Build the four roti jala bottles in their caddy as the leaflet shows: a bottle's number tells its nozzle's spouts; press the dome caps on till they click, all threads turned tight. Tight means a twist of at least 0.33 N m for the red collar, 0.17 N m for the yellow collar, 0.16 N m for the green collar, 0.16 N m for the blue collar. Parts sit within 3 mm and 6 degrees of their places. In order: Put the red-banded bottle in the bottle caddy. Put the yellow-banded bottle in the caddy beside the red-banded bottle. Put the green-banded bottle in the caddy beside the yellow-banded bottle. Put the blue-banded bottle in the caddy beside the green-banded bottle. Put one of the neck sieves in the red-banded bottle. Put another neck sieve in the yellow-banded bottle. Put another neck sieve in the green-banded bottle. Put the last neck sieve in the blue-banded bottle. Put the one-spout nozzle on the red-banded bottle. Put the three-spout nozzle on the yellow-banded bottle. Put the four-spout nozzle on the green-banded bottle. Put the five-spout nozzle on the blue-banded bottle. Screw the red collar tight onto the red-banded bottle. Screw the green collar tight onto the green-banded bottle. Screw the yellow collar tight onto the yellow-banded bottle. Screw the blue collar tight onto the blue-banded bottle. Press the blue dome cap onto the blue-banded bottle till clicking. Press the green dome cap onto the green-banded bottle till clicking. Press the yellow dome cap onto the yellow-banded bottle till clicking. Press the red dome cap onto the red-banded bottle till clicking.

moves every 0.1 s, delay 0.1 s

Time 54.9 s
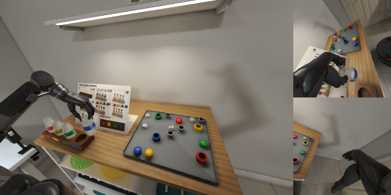C529 R593525278500600500563500578096t515488623i521606624m504606625r487607622l472604602e615526210 L413579352501600500402501482029t515475624i524432625m506431625r490457556l478458550e377559282

L460510500500489501500
L477517499500493500500
L493516500
L500509500
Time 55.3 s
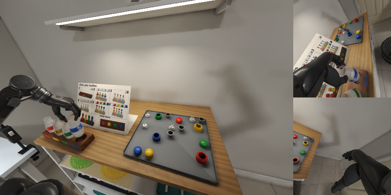C529 R593525278500600500563500578096t515488623i521606624m504606625r487607622l472604602e615526210 L397582352501600500406501467029t515475624i524432625m506431625r490457556l478458550e376561276

L502501500500500501500
hold
hold
hold
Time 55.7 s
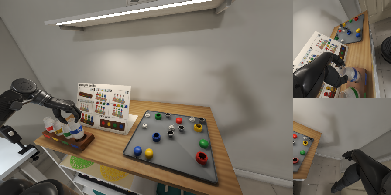C529 R593525278500600500563500578096t515488623i521606624m504606625r487607622l472604602e615526210 L396584352500600500406500466029t515475624i524432625m506431625r490457556l478458550e375561275

hold
L502499501
hold
hold
Lt500484496i499507499
